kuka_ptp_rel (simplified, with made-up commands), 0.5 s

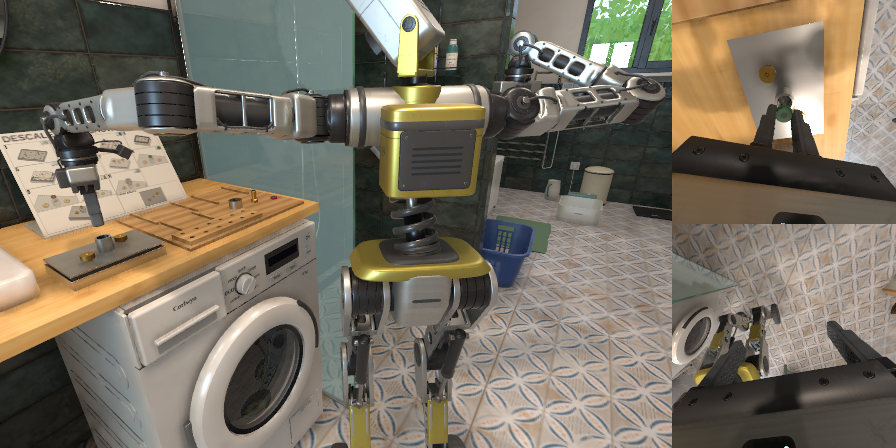R joints 148 89 -109 134 -60 116 -128, 241 -329 1130, 0 0 -100, 0 -100 0, 110. L joints 78 134 -88 79 100 -85 -117, 6 698 995, 0 0 -100, -87 -49 0, 21. Torso joints 431. Base. Camera -744 217 1257, 93 -5 -37, -6 -100 -2

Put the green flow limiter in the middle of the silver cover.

L: PTP_REL {A1 2.21, A2 -0.56, A3 -4.58, A4 -0.02, A5 -0.92, A6 3.27, A7 0.02}
L: GRIP(0.1)
